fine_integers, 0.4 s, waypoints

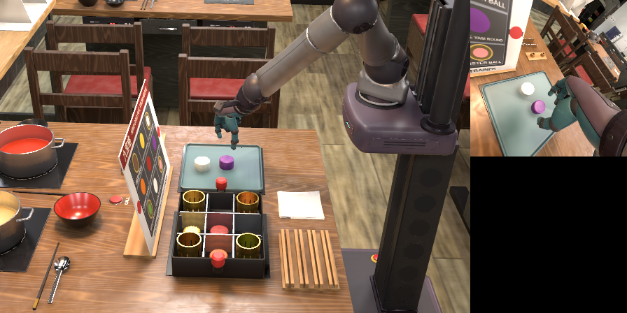R 485 20 120, 0 0 -100, 58 -82 0, 36, tips 15 12 125, 15 82 125, 6 43 74, -10 41 65, -21 39 59. Base. Camera 473 1589 1060, -1 -84 -54, -100 -1 3
48506,2036,12041,-29914,-9533,45,3571,1503,1180,12455,1471,8164,12508,588,4338,7414,-963,4070,6536,-2133,3919,5911,0,0,0

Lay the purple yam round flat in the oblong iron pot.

48307,-895,6922,-29944,-9527,29,3576,1501,1109,12455,1469,8238,12508,590,4348,7357,-968,4076,6462,-2111,3922,5919,-1,4,0
